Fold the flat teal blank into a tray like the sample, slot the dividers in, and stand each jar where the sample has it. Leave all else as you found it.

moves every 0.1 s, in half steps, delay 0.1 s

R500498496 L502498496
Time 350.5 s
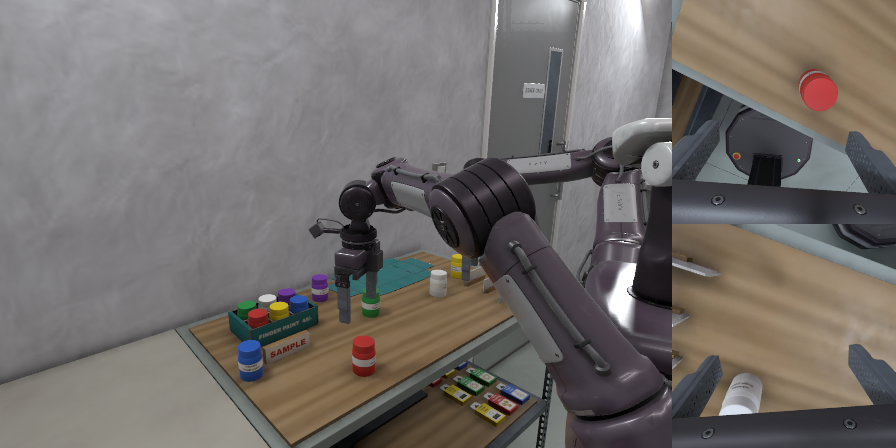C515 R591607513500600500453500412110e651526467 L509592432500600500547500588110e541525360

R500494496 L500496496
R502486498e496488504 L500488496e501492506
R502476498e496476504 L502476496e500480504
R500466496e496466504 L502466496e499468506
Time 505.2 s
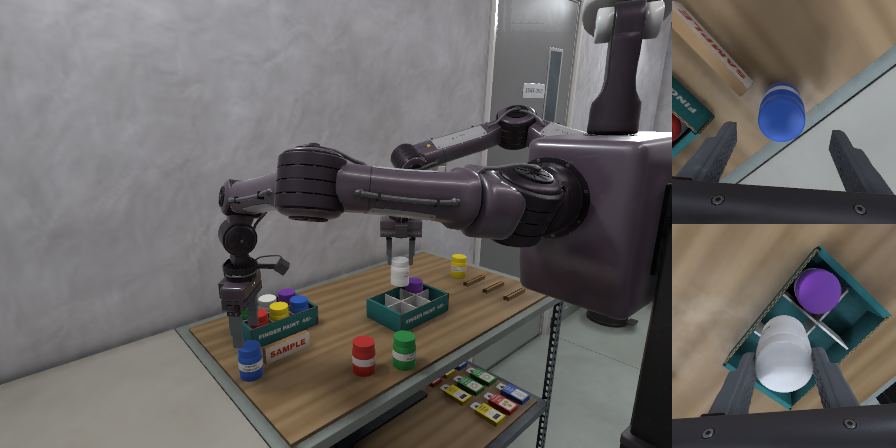C515 R542600515500600500599500489047e615508512 L450611441500600500487500401080e493521384

R506496499 L506498501
hold
L506496501
hold
L504498500
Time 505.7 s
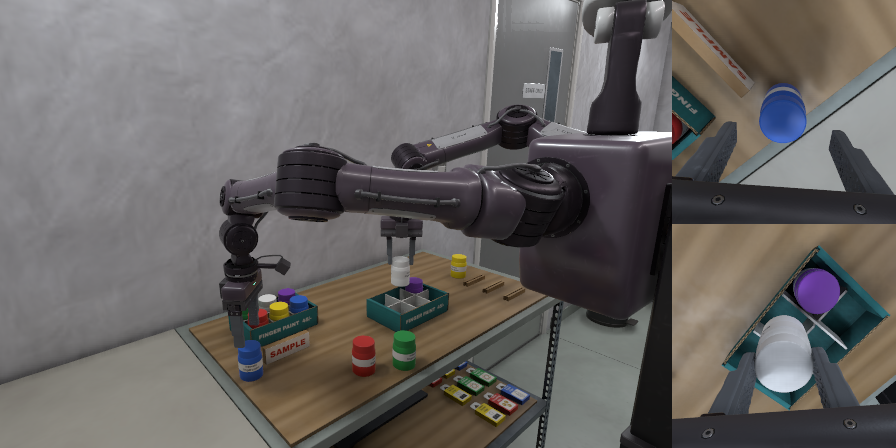C515 R543600515500600500599500489047e615508513 L451611442500600500487500401080e493521384

hold
R504508498
R506530501
R506544501
R504546500
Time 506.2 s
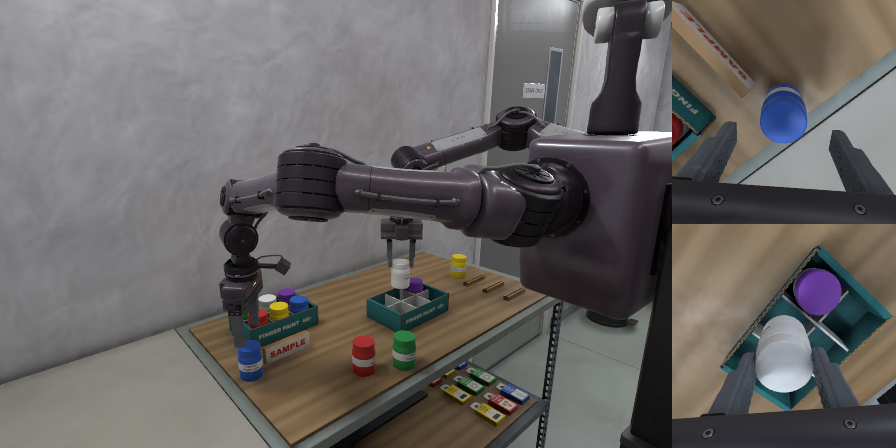C515 R543604515500600500599500489047e615511513 L451611442500600500487500401080e493521384

R504548498 L504506498
R504554498 L504526498
R504550498 L504540498
R504538498 L502542500
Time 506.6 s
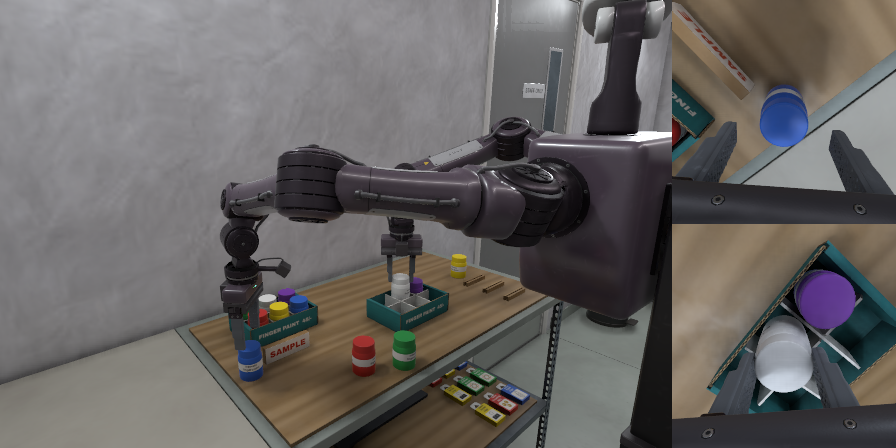C515 R543616515500600500599500489047e613518514 L451615442500600500487500401080e492523385

R504524500500500500515 L502532500500500500462
hold
L504500498
hold
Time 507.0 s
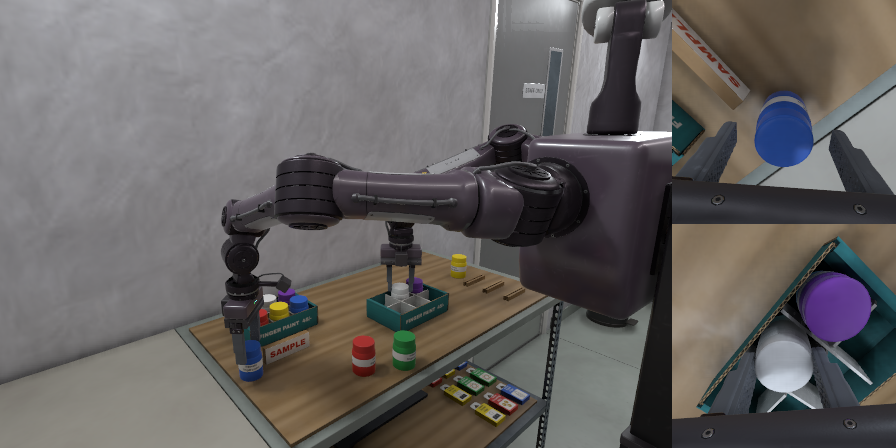C515 R543620515500600500599500489051e612520514 L451621442501600500487500401080e492524386

R504500498
hold
hold
hold
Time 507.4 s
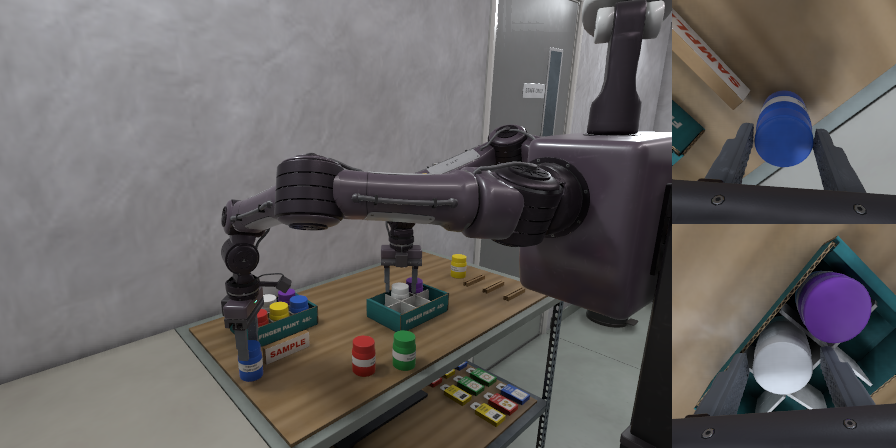C515 R543620515500600500599500489062e612520514 L450621442501600500487500401047e492524386

R504484498500500500518 L504484498
R504458498 L504456498500500502493
R517442512 L508424501500500502504
R544444539e536462516 L514400504e504466502
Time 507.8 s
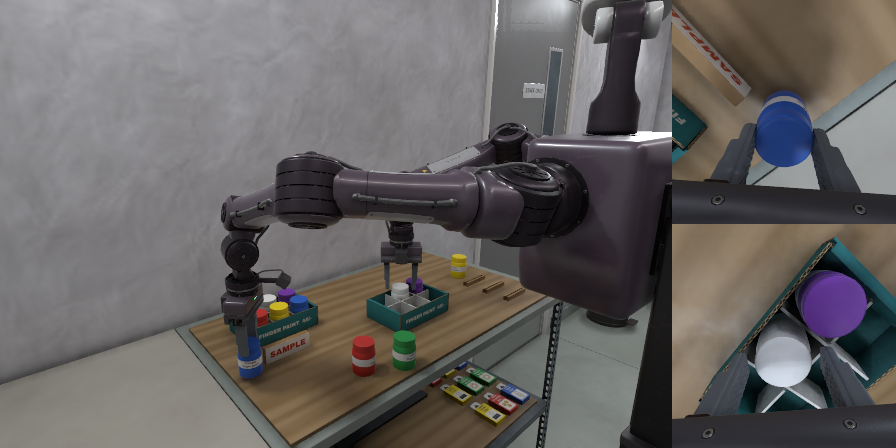C515 R543616515500600500599500489062e613518514 L450617442500600500487500401047e492523385

R569460564e553468528 L536404518e505464507
R583482582e563484533 L572434543
R590500589e565494532 L598468558
R590504589e563498527 L609490565
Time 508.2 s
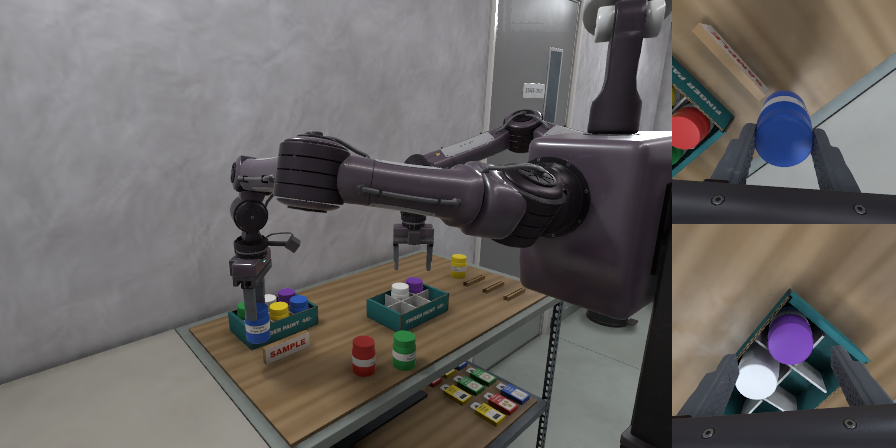C515 R558608530500600500599500489080e630511522 L461598448499600500487500401046e494516384

R589504587e560498523 L611498565500498498500e503478545
R589502587500502500500e556498517 L611500563e504474553
R589500585e554510516 L611500563e503482561
R589502585e552520516 L613500563e510474574
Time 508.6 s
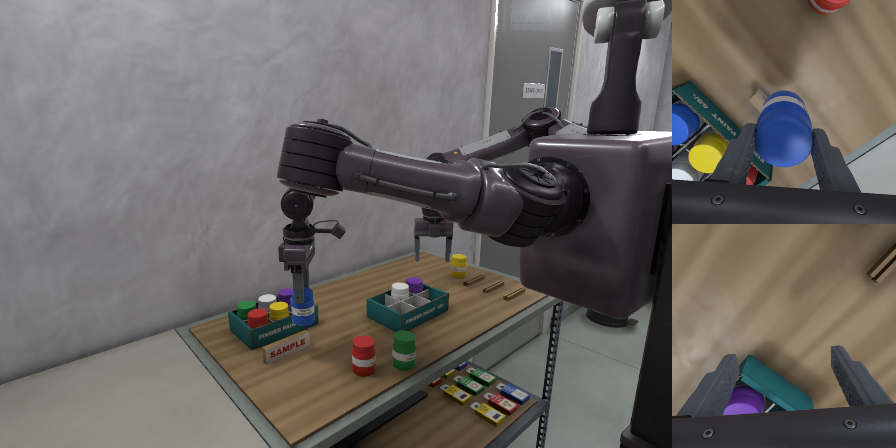C515 R576609550500600500599500489080e644510527 L484598463500600500488500401046e494512393

R589504587 L613500565e515472580
R589504587e537522510 L611500565e518482585
R578500575e527524509 L611500565e522492589
R560502555 L611500565e528496592
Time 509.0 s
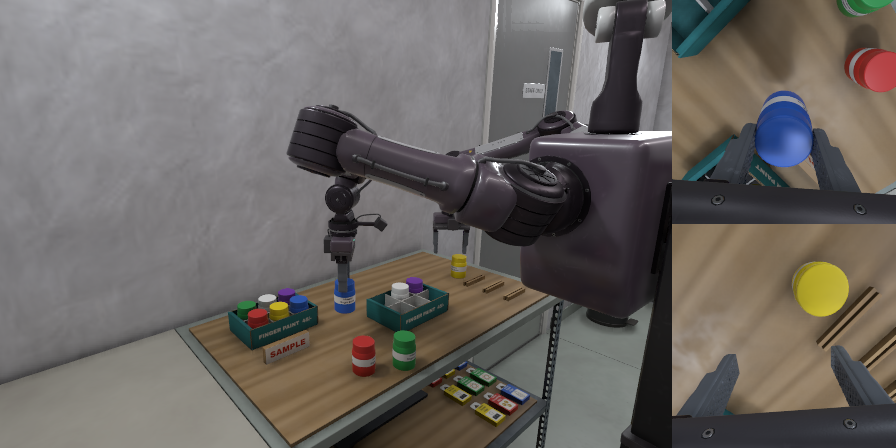C515 R595610569500600499599500488080e655514529 L509599478500600500488500401046e498507411

R537500532 L609500563e535498595
R517498512 L609500563e549488596
L607498563e561482596
L607500563500498500500e566492592
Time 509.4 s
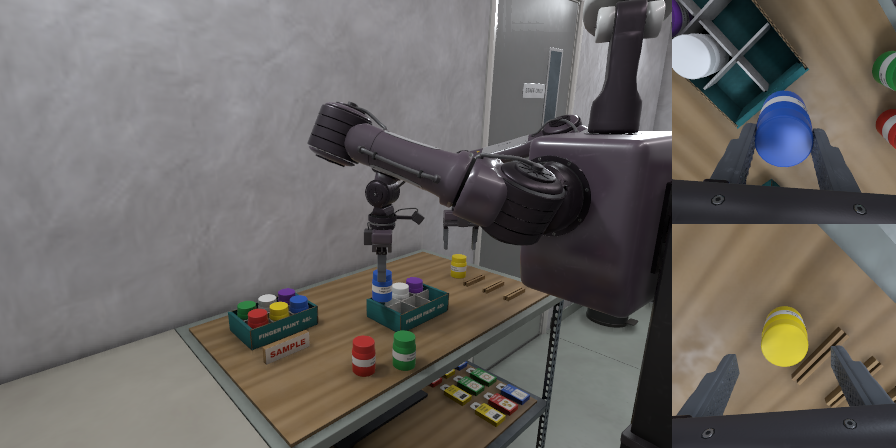C515 R602610576500600499599500488080e656515530 L533599493500600499488499401046e508505431

L609500563e568506588
L608500561e575512583
L594498555e571512569
L572500541e557512549
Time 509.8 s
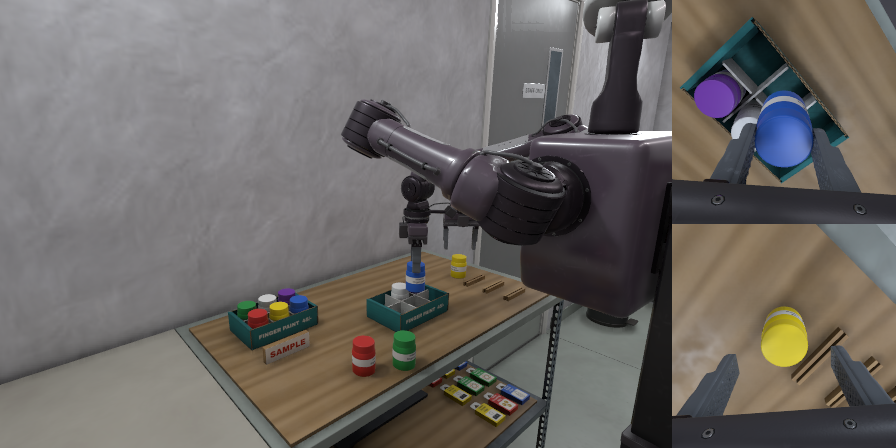C515 R602610576500600500599500488080e656515530 L556599508500600499489499401046e523506448

L546498523e539508531
L517498506e518504514
hold
R498498496
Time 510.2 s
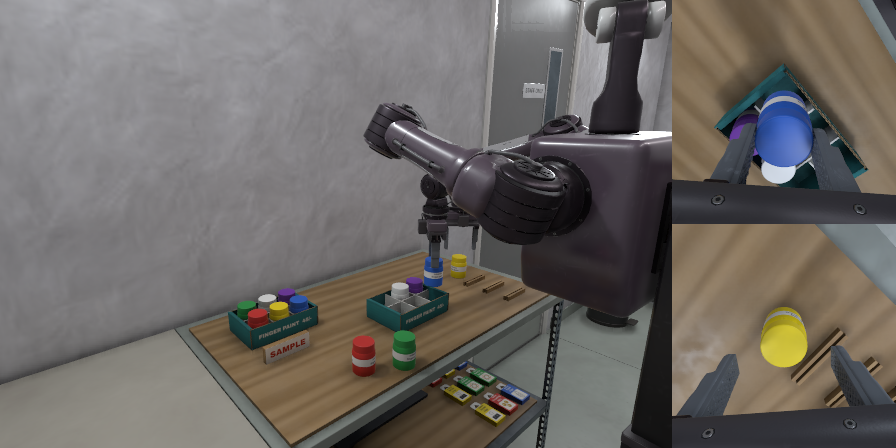C515 R602610576500600500599500488080e656515530 L565600513500600499489499401046e528507452

hold
hold
hold
R500498496 L496498496
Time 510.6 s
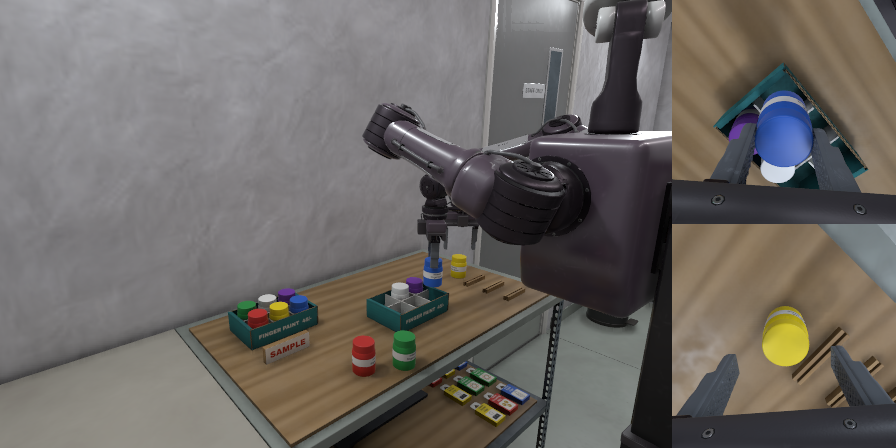C515 R602610576500600500599500488080e656515530 L565600513500600499489499401046e528507452

R499498494
hold
hold
hold
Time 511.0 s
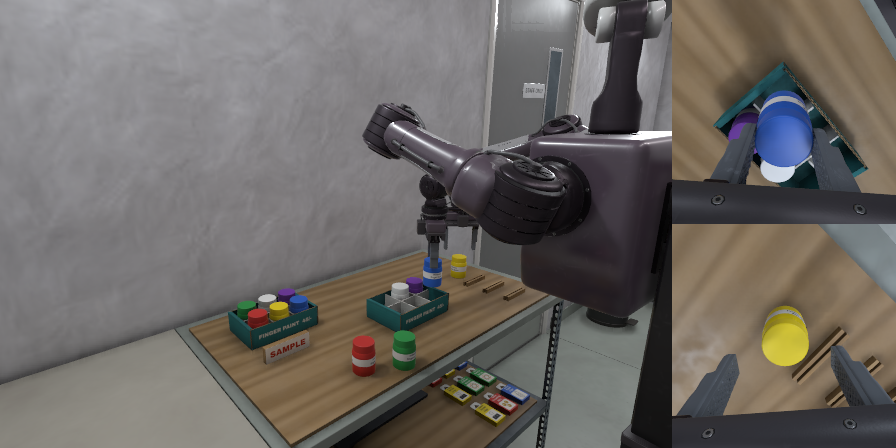C515 R602610576500600500599500488080e656515530 L564600513500600499489499401046e528507452

L498520496
L498540496502500500500
L498548496
R500500496 L498546496
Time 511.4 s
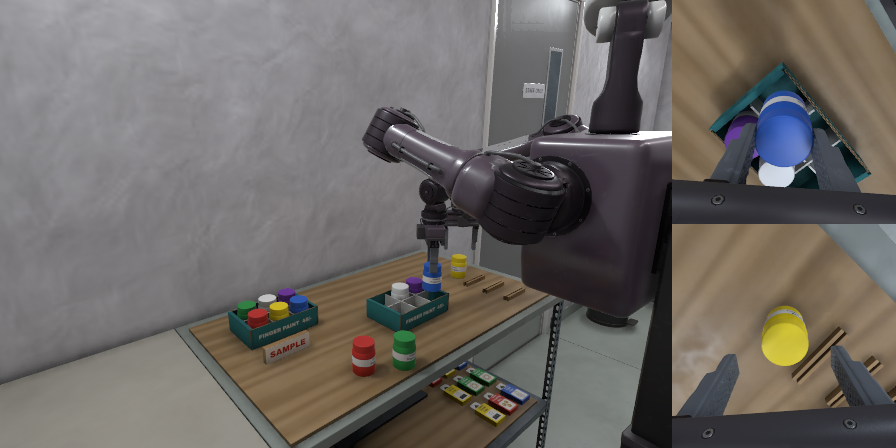C515 R602610576500600500599500488080e656515530 L564606513500600500489500401046e527511453

R502518496502502500500 L500550496
R504538496 L500554496
R504546496e489542507 L500544498
R502540498500500500462 L500528498500500500516
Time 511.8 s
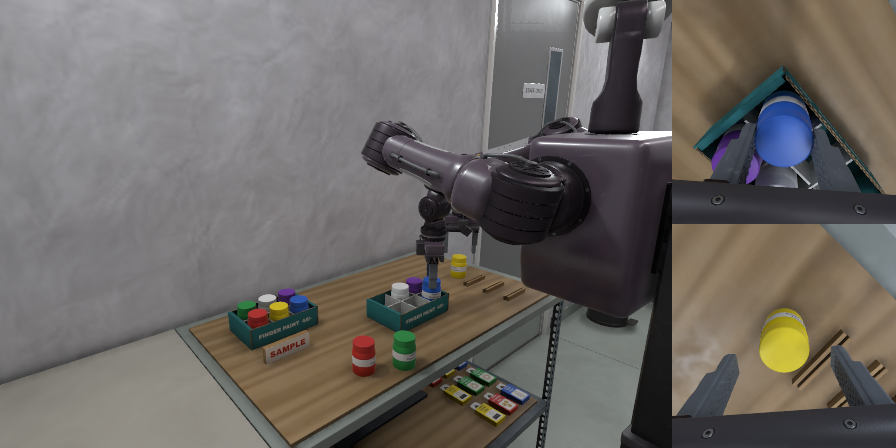C515 R602616576500600500599500488080e656520531 L564617512500600500489500401046e527517455

R500522498 L498512496
R498504496
hold
L500500496
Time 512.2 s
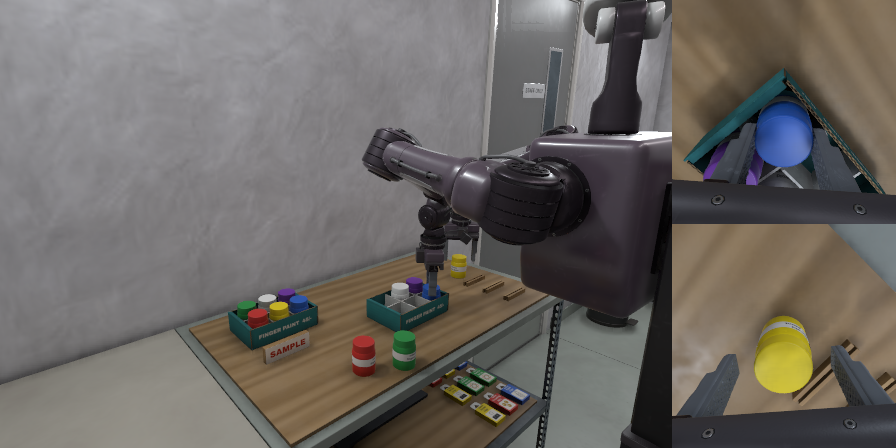C515 R602620576500600500599500488070e656522531 L564620512500600500489500401056e527518455

hold
hold
hold
R500494496 L498494496500500500518
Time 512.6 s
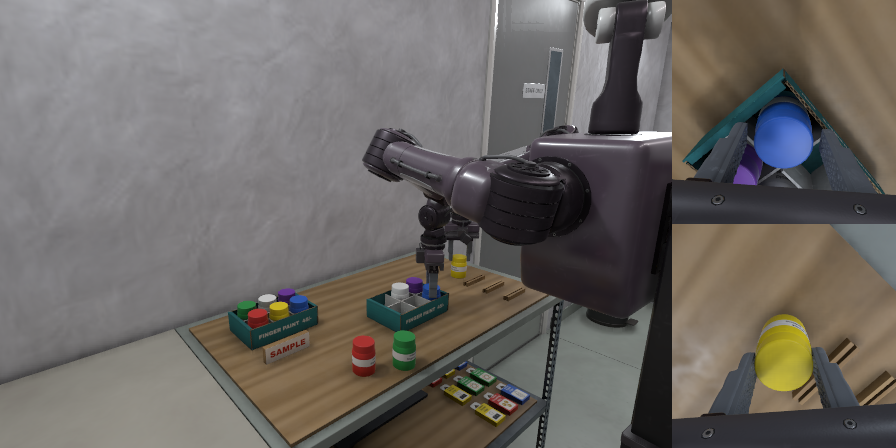C515 R602620576500600500599500488046e656522531 L564620512500600500489500401062e528519456

R500470496500500500493 L498470496
R500440496500500500504 L497446492e495468489
R497412492 L483442460e473458471
R488398481 L467452424
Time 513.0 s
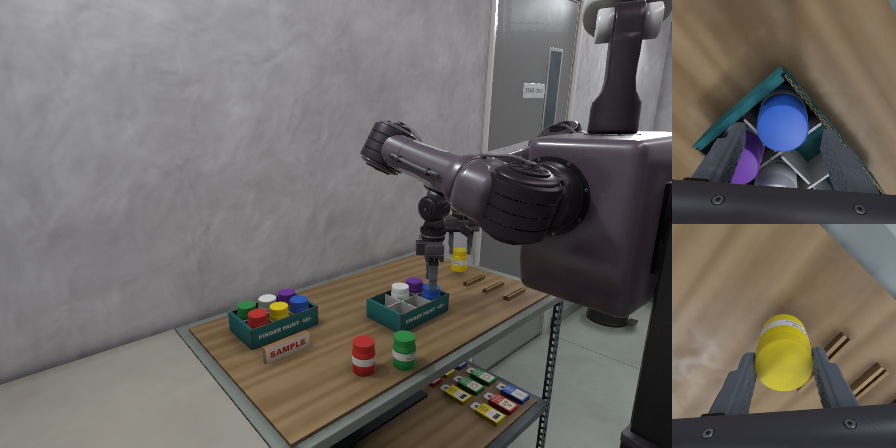C515 R602612576500600500599500488046e657519530 L563613511500600500489500401072e527515454

R466418448 L453474400
R443454417 L448494389
R431482401e473480493 L447504385500502500500
R429496399e463478492 L447504387
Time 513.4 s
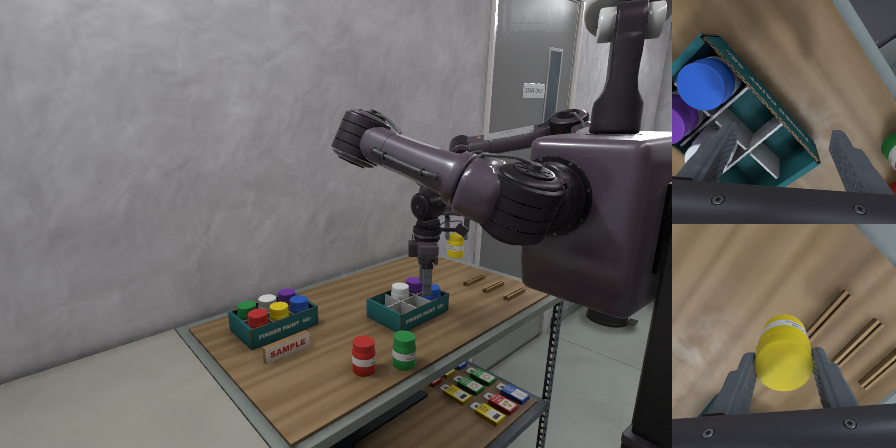C515 R593598563500600500599500488046e658511529 L554608489500600500489500401080e512509439

R432502395e457488493 L449504385
R430500395 L451504386
R430500395e441498491 L451504388e458506390
R430502395e432488482 L452504394e469508388
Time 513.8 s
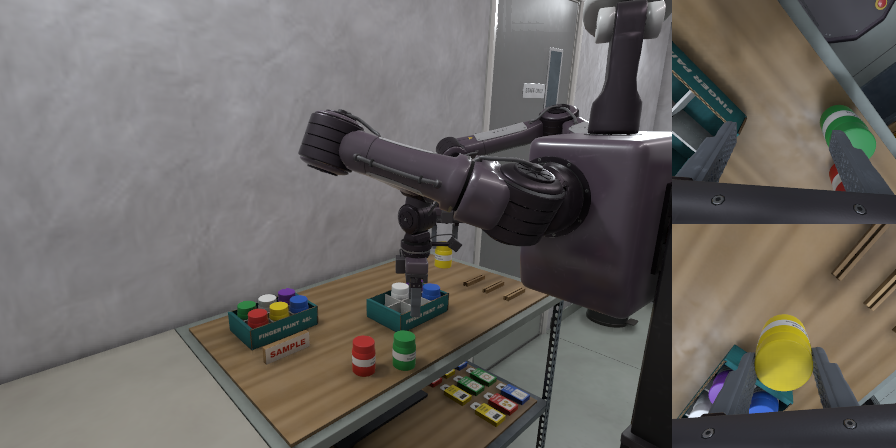C515 R576598538500600500599500488046e647507526 L541610462500600501488501401080e497510411

R429502397500498500500e430492480 L462502415
R429500397e426500477 L475502441498502500500
R433502402e425502473 L489500471
R438502408 L499500492
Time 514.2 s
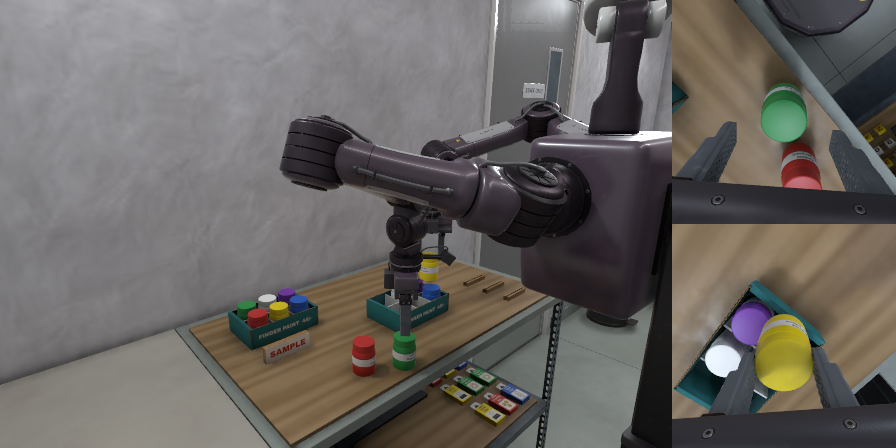C515 R560599515501600501599499488046e631506521 L535610448500600500487500401080e494512394

R450500426
R466500448
R485498472
hold
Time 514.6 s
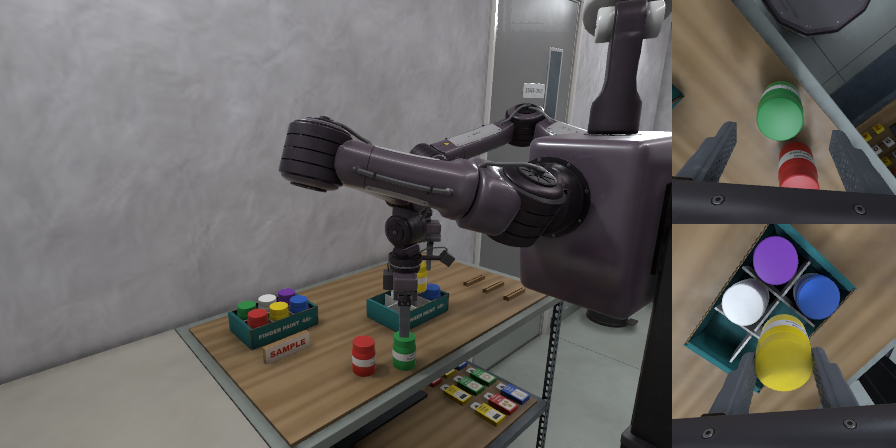C515 R552600503501600500599499488046e621507517 L534610448500600500487500401080e494512394

R504498498
hold
hold
hold
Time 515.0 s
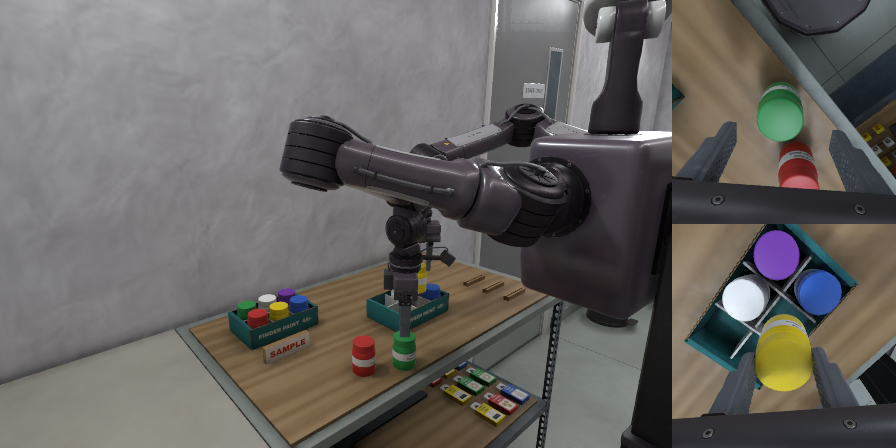C515 R552600503500600500599500488046e622507517 L535610448500600500487500401080e494512394

R502498500 L504498500
R504498502
hold
hold
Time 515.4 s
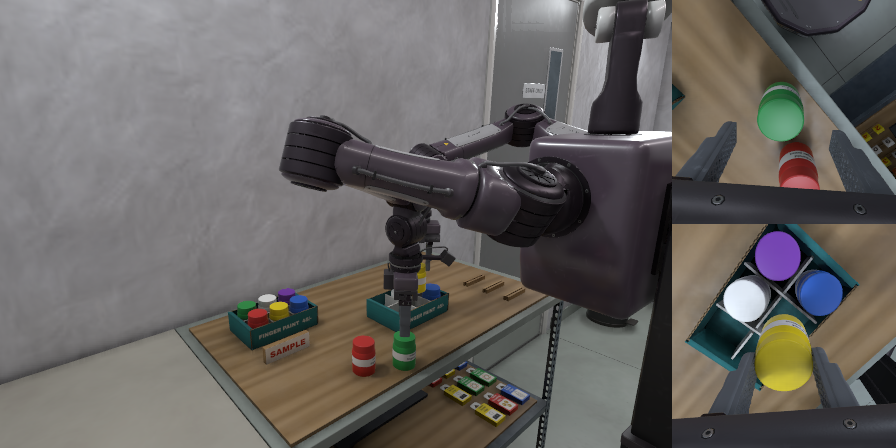C515 R552600503500600500599500488046e622507517 L535610448500600500488500401080e494512395

hold
hold
R505518495500498502500
R507540493
R508548497
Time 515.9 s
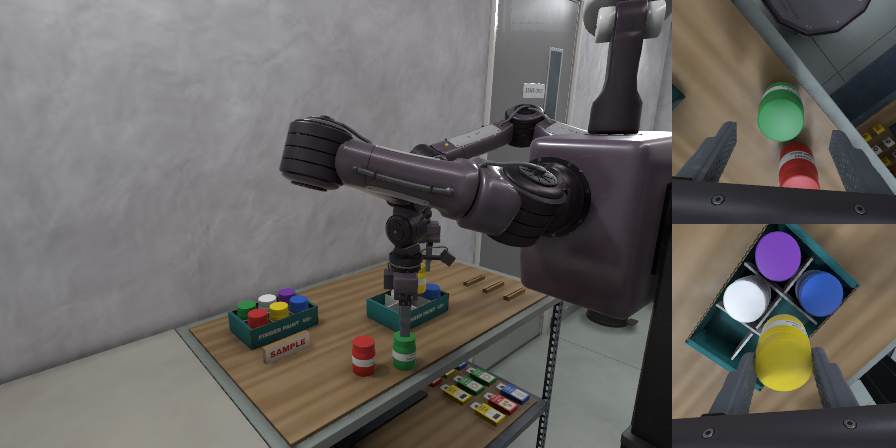C515 R552603503500600500599500489046e621510518 L535610448500600500487500401080e494512395

R504546498 L504502500
R504550500 L504520502
R504554498 L504538502
R502544498 L504544502e494532519
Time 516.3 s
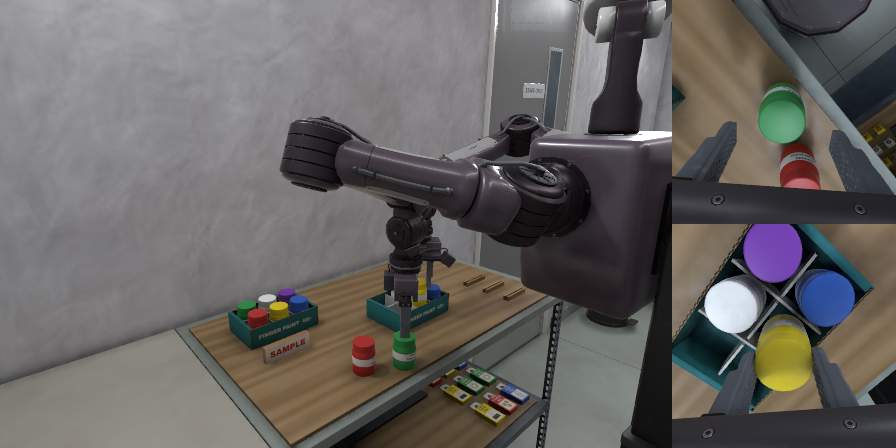C515 R552614503500600500599500489046e620517518 L535613449500600500487500401080e494514397

R502530498500500500516 L504540500502498500462e493538509
L502524498e496526502
R504502498
hold
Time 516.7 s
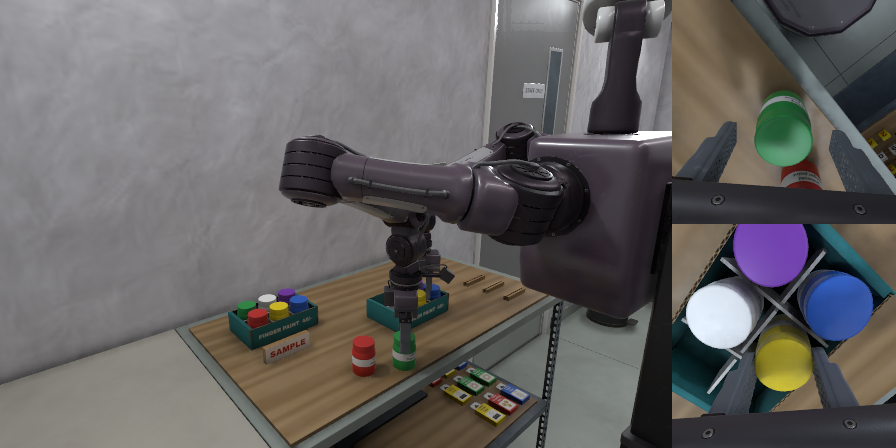C515 R552620503500600500599500489046e619519518 L535621449500600500488500401076e493519398

hold
hold
L504498500500500500493
hold
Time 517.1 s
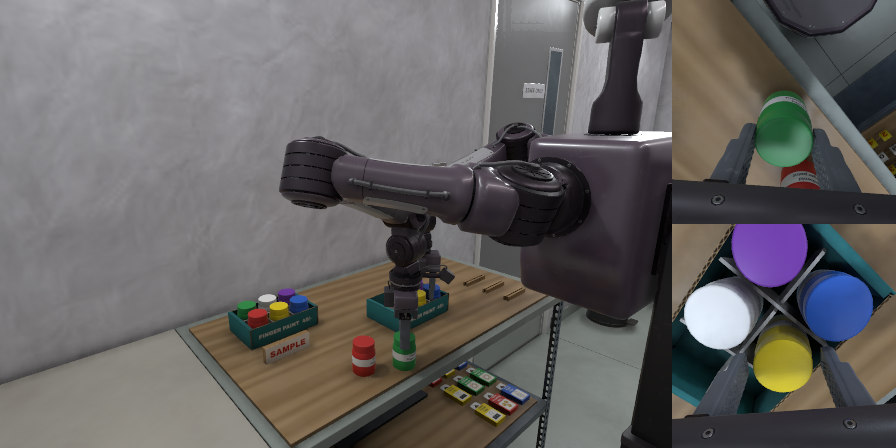C515 R552620503500600500599500489062e618519518 L535620449500600500488500401047e493519398

R504494498 L502494498
R504472500 L502470502
R506450503 L503442510
R524436519e529458507 L501424540
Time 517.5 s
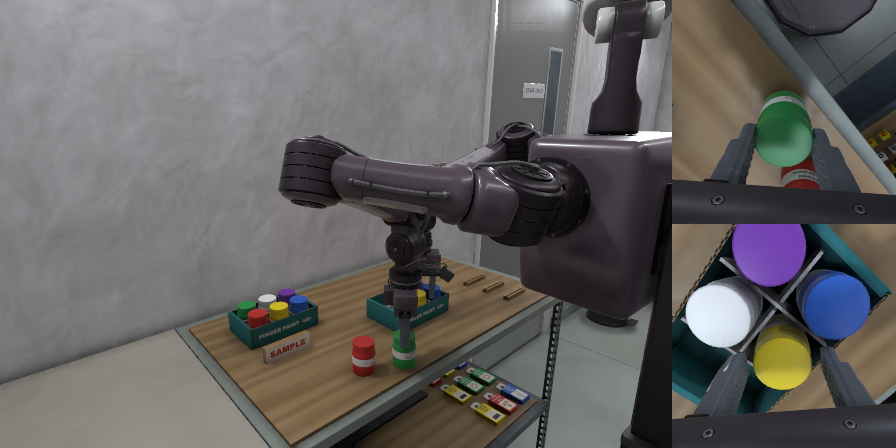C515 R552618503500600500599500489062e619518518 L535618449500600501488501401047e493518397

R550436540 L500418572
R569454564 L499426598e528440570
R582474576 L497442612e537442581
R586482578 L494468620e538466589
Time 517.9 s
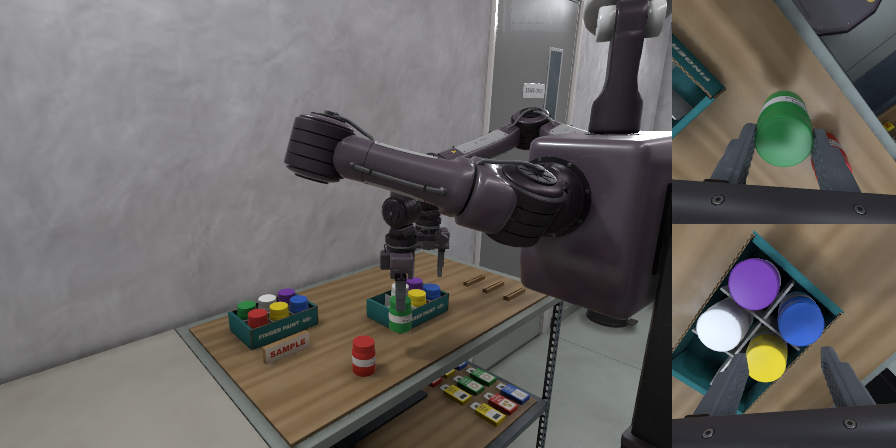C515 R563605513500600500599500489062e636509524 L534600466500600500488500401047e499505410

R584482576 L494490622e539492597
R584480574 L492504620502498500500e543506600
R584480574 L493506614e547510594
R582482572 L495504592
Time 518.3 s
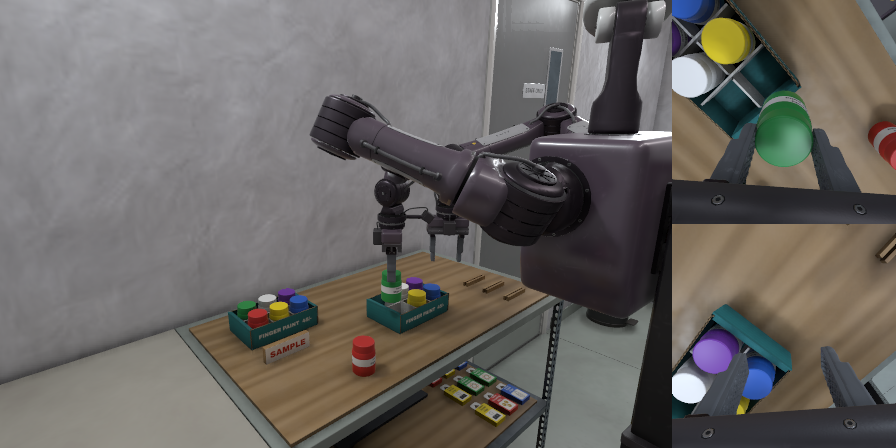C515 R581601531499600500599501489062e654506527 L532599494501600500489500401047e508504430

R579482570 L497502564
R562486554 L499500530
R542488535
R520494514 L496498496
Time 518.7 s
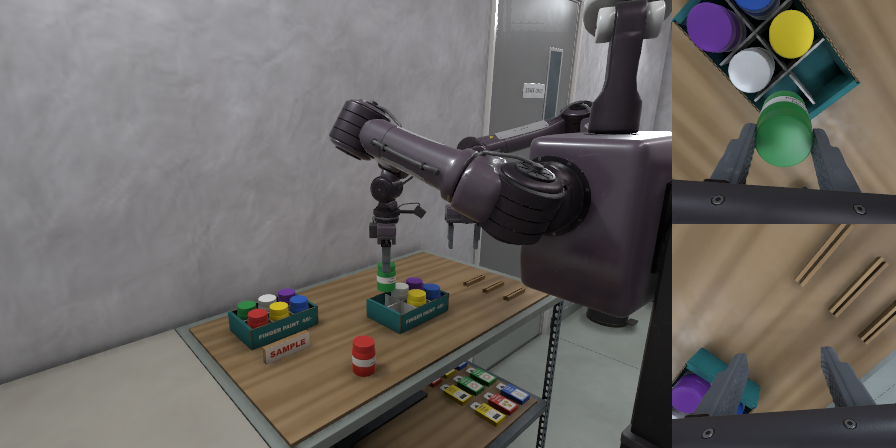C515 R597598545499600500599501489062e667506527 L532599506500600500489500401047e512505437

hold
hold
R498498498500502500500
R500498498
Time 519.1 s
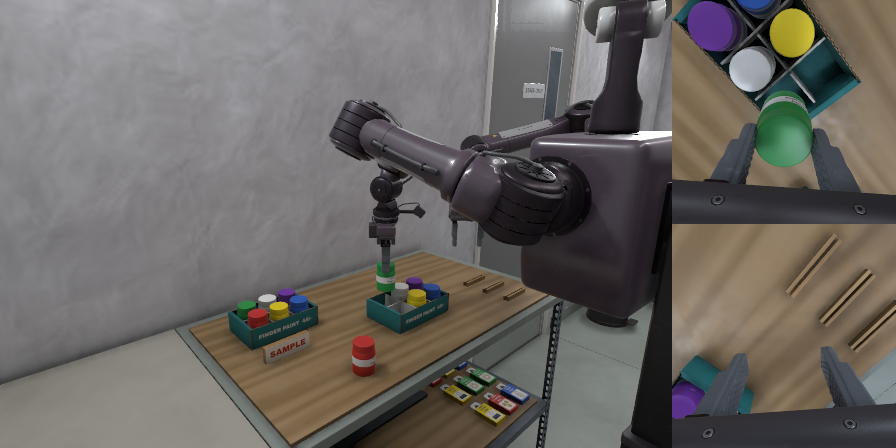C515 R598598546500600500599500489062e667506527 L531599506500600501489501401047e512505437

L502502496
L500520496498500502500
L498540496
L498548496
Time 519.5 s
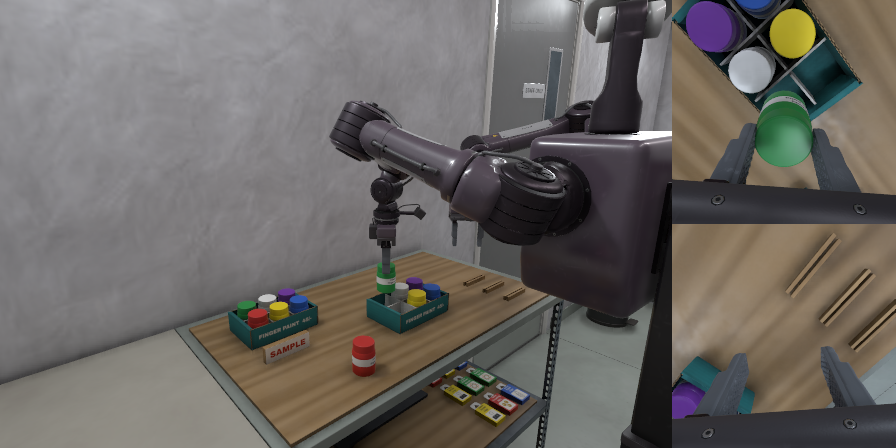C515 R598598546500600500599500488062e667506527 L531602506500600500489500401047e512508439

L498548498
L500552498
L500554496
L500542496
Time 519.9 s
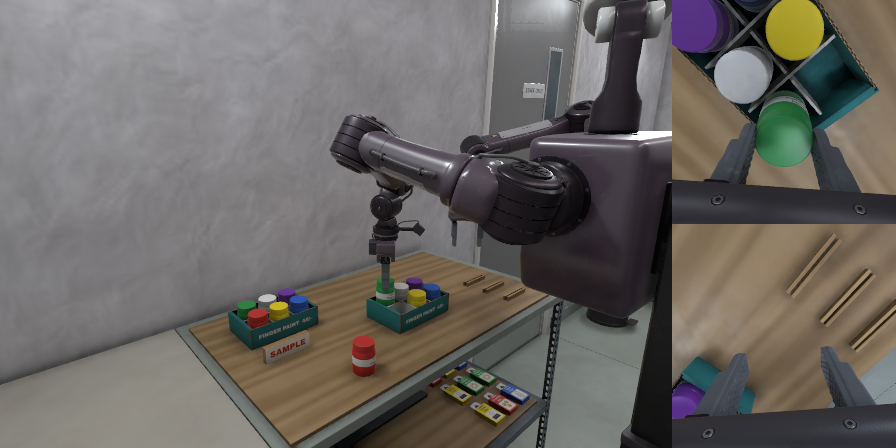C515 R598598547500600500599500488062e667506527 L531613506500600499489499401047e512513440

L500528496500500500515
L500514496
hold
hold
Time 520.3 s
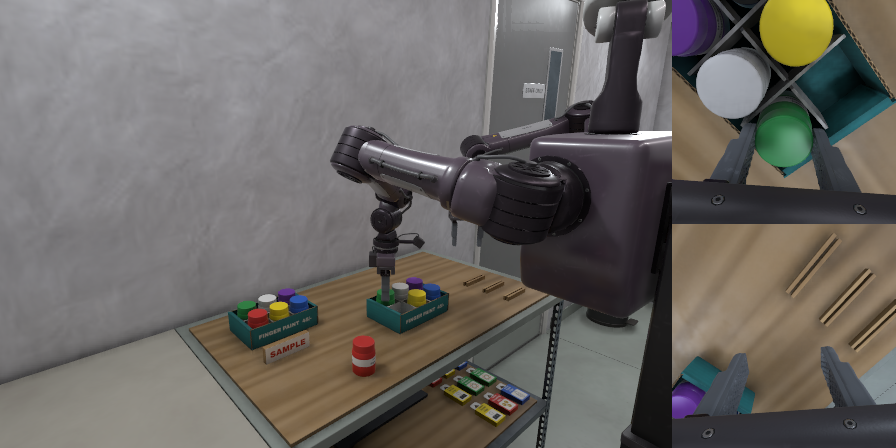C515 R598598546500600500599500488062e667506527 L531620506500600499489499401049e512517442

hold
hold
L500494496500498500518
L500472496e506482501
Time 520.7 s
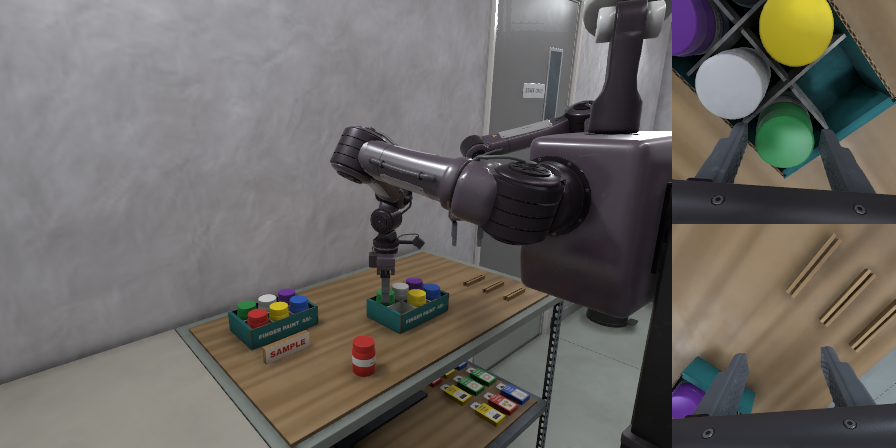C515 R598598547500600500599500488062e667506527 L531620506500600499489499401069e512517442

L499450492
L490444465
L480450433
L469472406500502500500
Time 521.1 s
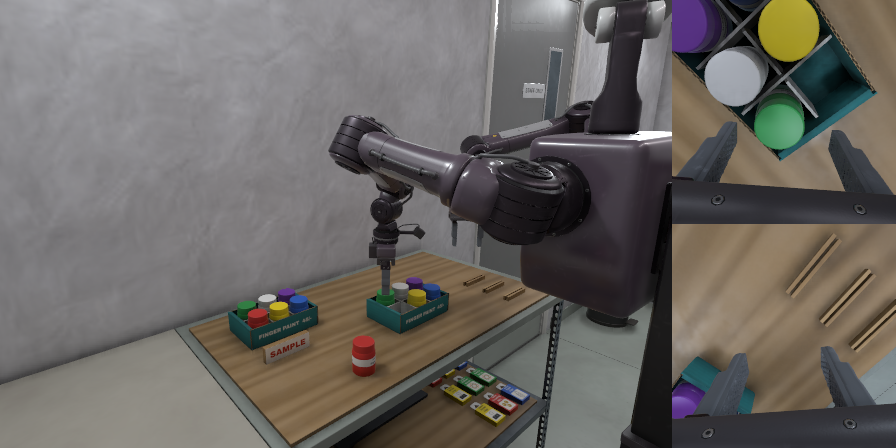C515 R598598547500600500599500488062e667506527 L530610501499600499490499401080e508510434

L464494391
L463502385e457494404
L465502385
L467504387
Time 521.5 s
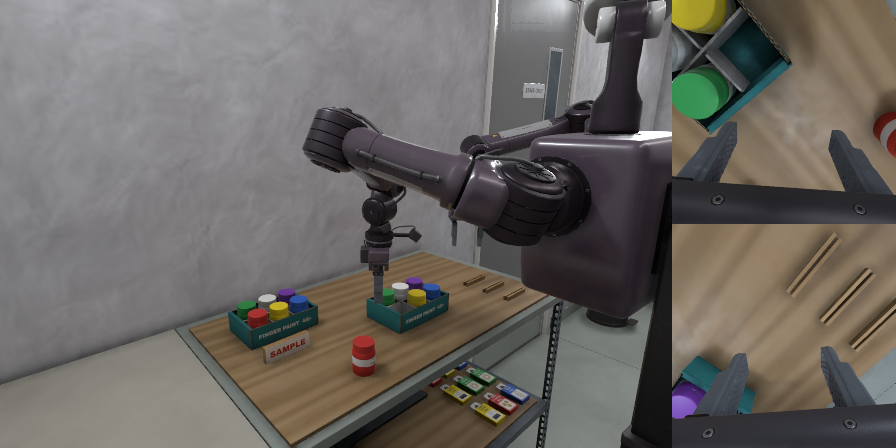C515 R598598546500600500599500488062e667506527 L522608478500600500489500401080e498508411

L467504387
L466502391
L468502398500502500500
L475502417
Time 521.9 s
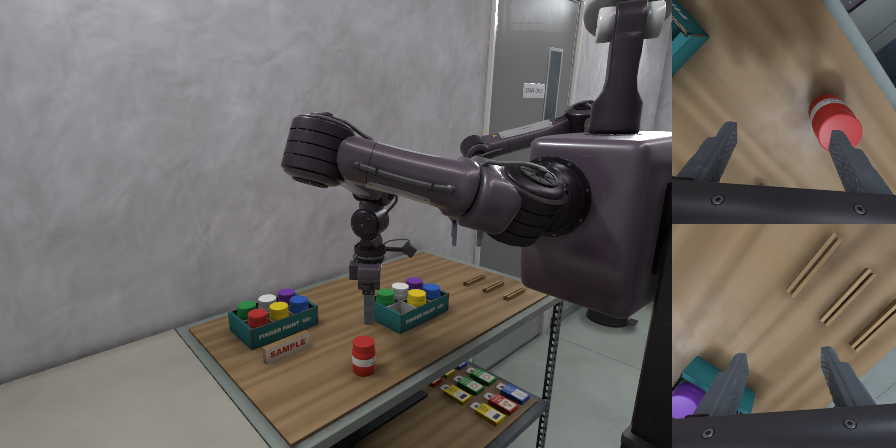C515 R598598546500600500599500488062e667506527 L515609454500600500489500401080e494514385

L485502442e505516440
L493500471
hold
hold
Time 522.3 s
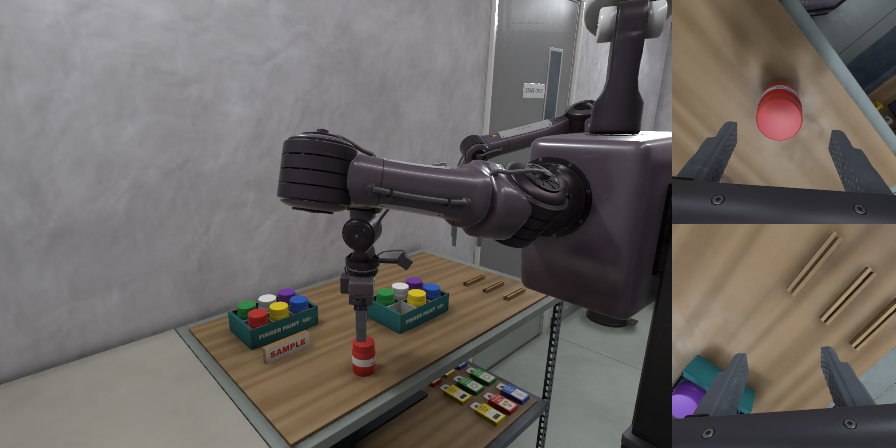C515 R598598546500600500599500488062e667506527 L512610443500600500488500401080e495516376

hold
L504520502
L505542507
L504548504e491522525
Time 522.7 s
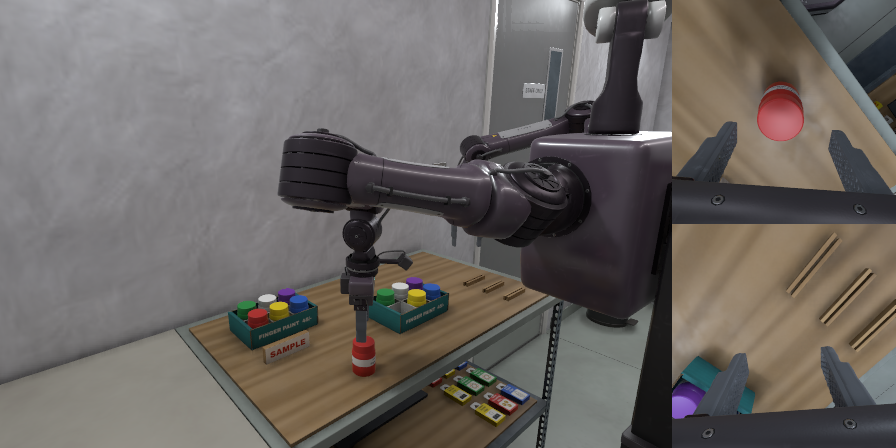C515 R598598546500600500599500488062e667506527 L512611444500600500488500401080e495517377

L502542502500500500462e492530515
Re492494499 L502526498e495520507
hold
L502498498
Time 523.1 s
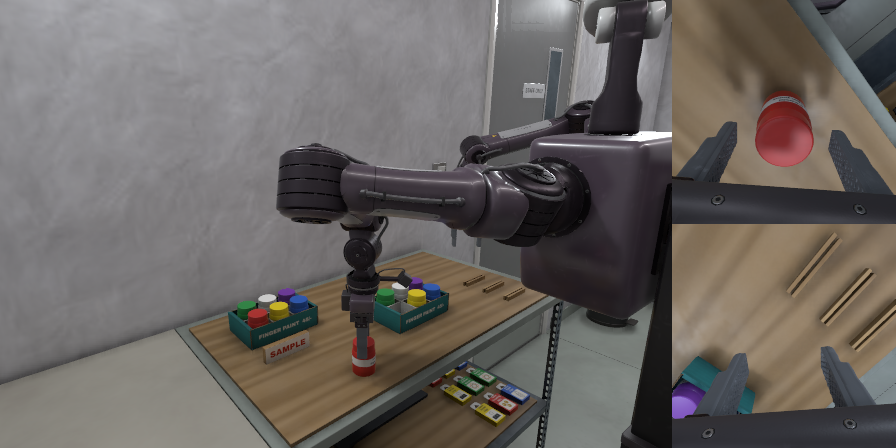C515 R598598546500600500599500488062e667506527 L512621445500600499488499401080e493521380

hold
hold
hold
hold
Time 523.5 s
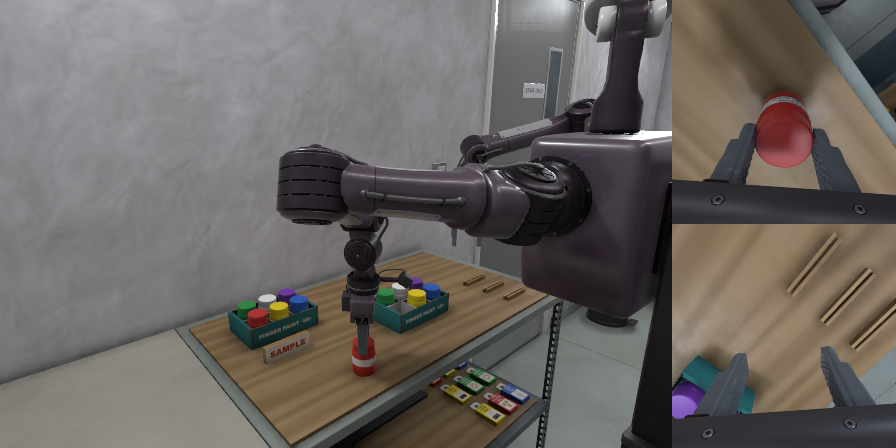C515 R598598546500600500599500488062e666505526 L512621444500600499488499401047e493521380

L502494500
L504472502500500500493
L509446509500500500504
L526432537
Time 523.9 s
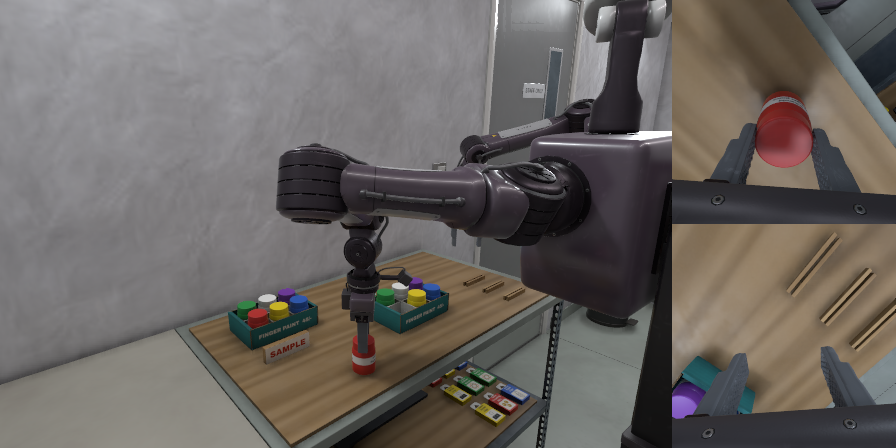C515 R598598546500600500599500488062e666505526 L512618445500600499488499401046e493521380

L542432569
L554438589e510448608
L561448598e519450615
L563460602e527460616
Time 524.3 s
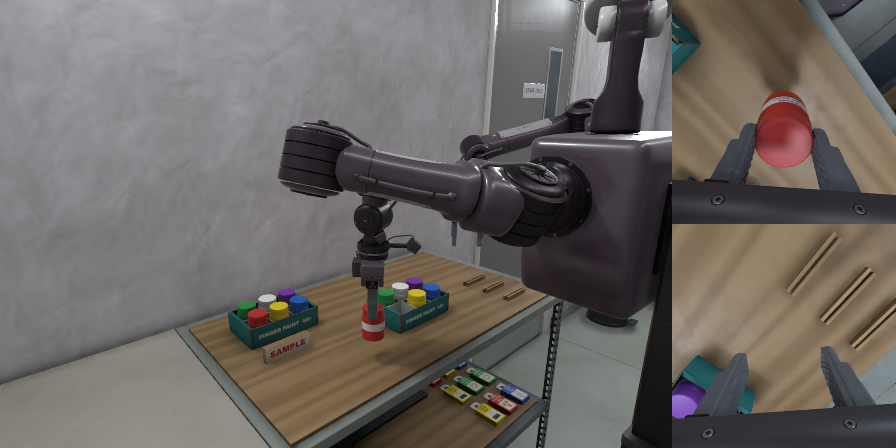C515 R598598546500600500599500488062e666505526 L520604458500600499488499401046e494512394

L565472600502498500500e541458615
L563490598e549468612
L559500595e552490609
L549506578e542504585
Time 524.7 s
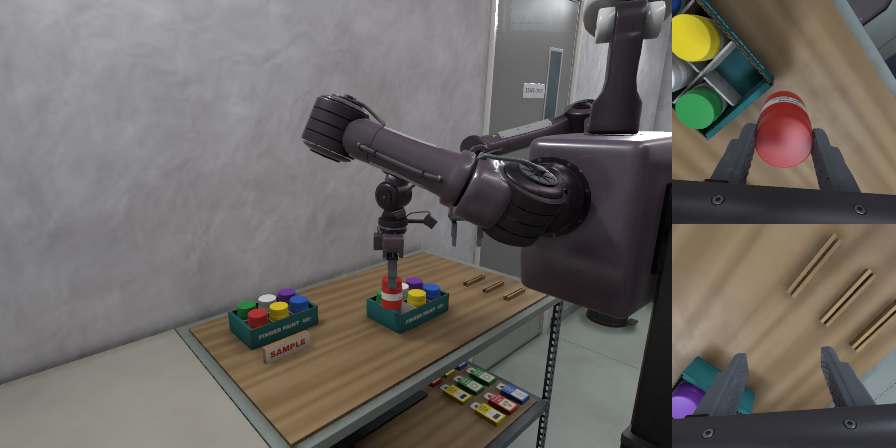C515 R598598546500600500599500488062e667505526 L535599484500600499489499401046e505503425

L534506554
L515502524
L504498502
hold
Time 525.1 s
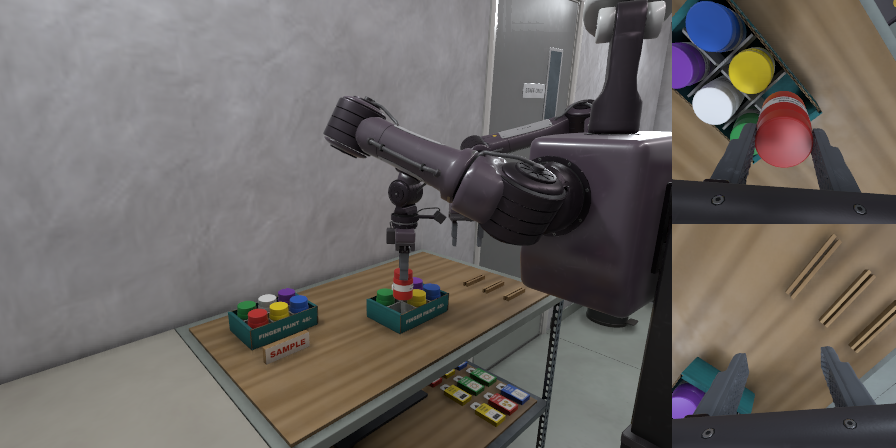C515 R598598547500600500599500488062e667505526 L541600494500600499489499401046e509504432

hold
L498498498
hold
L498498498
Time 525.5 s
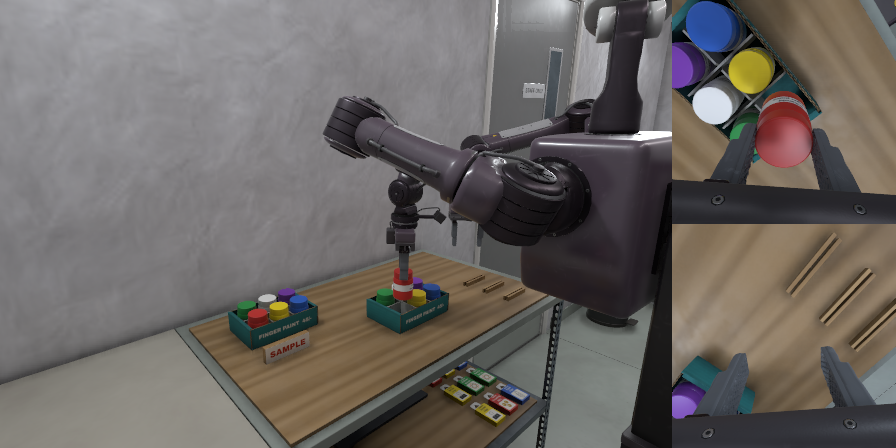C515 R598598546500600500599500488062e667505526 L541600494500600500489500401046e509504432

L496498498
hold
hold
L500498496
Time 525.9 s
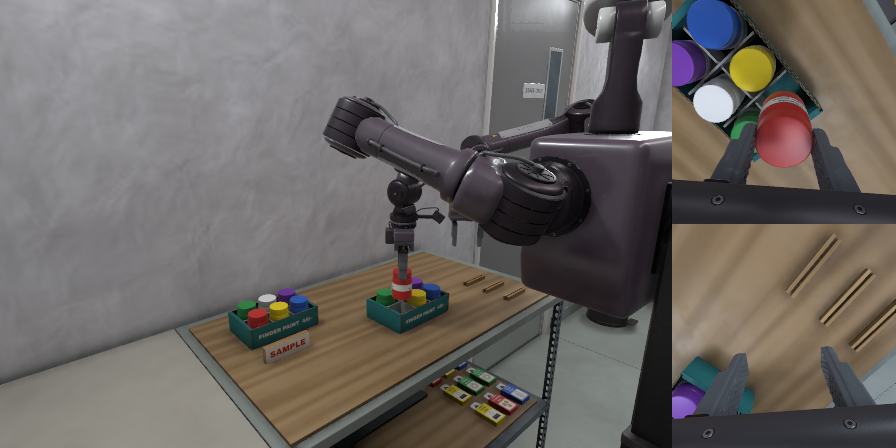C515 R598598546500600500599500488062e667505526 L541600494500600500489500401046e509504432

hold
L502510496
L503530494
L501544492
